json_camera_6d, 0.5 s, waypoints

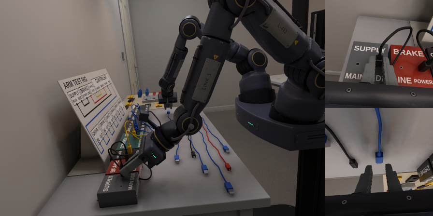R 37 -5 1319, 6 56 83, -99 10 0, 24. L -104 172 590, -76 63 14, -3 -25 97, 12. Base. Camera 371, -10 -96 -25
{"right": {"position": [0.037, -0.005, 1.319], "rotation": [0.088, 0.824, -0.560, -0.995, 0.104, -0.003], "gripper": 0.024}, "left": {"position": [-0.104, 0.172, 0.590], "rotation": [-0.647, -0.734, -0.207, -0.026, -0.250, 0.968], "gripper": 0.012}, "base": [0.000, 0.000, 0.000]}

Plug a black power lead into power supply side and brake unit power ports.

{"right": {"position": [0.037, -0.005, 1.320], "rotation": [0.088, 0.824, -0.560, -0.995, 0.105, -0.003], "gripper": 0.024}, "left": {"position": [-0.102, 0.185, 0.593], "rotation": [-0.654, -0.730, -0.200, -0.016, -0.250, 0.968], "gripper": 0.000}, "base": [0.001, 0.000, 0.000]}
